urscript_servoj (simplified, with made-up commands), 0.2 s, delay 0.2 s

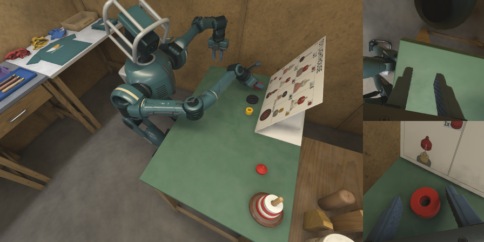R joints 90 -14 -87 62 -122 52 42, 550 264 834, 54 53 -65, 70 -71 0, 63. L joints 147 87 -118 130 112 -111 -44, 279 351 882, -1 1 -100, 100 0 -1, 32. Torso joints 182. Base. Camera 582 -551 1506, -37 49 -79, 88 46 -13
right: servoj([1.5645, -0.2477, -1.5194, 1.0837, -2.1379, 0.9025, 0.7314])
right: rq_move(110)
left: servoj([2.5673, 1.5271, -2.0548, 2.2769, 1.9499, -1.9375, -0.7650])
left: rq_move(181)
set_torso([0.182])
set_base([0.000, 0.000, 0.0000])

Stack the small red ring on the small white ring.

right: servoj([1.5348, -0.2622, -1.5383, 1.0522, -2.1574, 0.8724, 0.7295])
